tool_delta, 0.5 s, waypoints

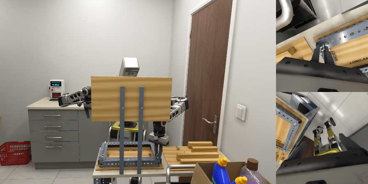R -322 437 1320, 18 98 7, -81 11 57, 110. L 136 555 1015, 0 100 0, -85 0 53, 15. Base. Camera 631, 0 17 98, 100 -3 0

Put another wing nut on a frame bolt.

R500500500 L500500505500500524485 B500500500
